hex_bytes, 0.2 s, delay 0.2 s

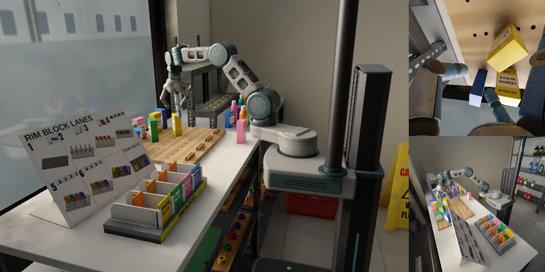R -167 361 1631, -9 94 33, -97 0 -26, 48, tips 0 -33 157, 124 0 138, 0 33 157, -124 0 138. Base. Camera 1395, -1 31 95, 100 4 0

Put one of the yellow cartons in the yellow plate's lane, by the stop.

81E7DE7EA7897F87018E4800800800800800800800800800800800800800800800
